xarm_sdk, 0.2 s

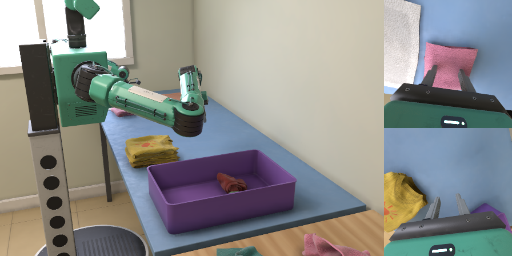R 511 -184 176, 21 0 -98, 89 -41 19, 39. L 324 577 40, 0 0 -100, 0 -100 0, 55. Base. Camera -57 -1732 740, 31 89 -34, 94 -33 -2
right.set_servo_cartesian([511.4, -183.9, 175.8, 169.1, -4.7, 66.5])
right.set_gripper_position(305)
left.set_servo_cartesian([324.2, 577.2, 40.0, -179.8, 0.2, 0.1])
left.set_gripper_position(422)
base.move(0.0, 0.0, 0.0)

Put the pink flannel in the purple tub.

right.set_servo_cartesian([512.8, -171.7, 172.5, 169.1, -4.2, 69.6])
base.move(0.0, -0.1, 0.0)
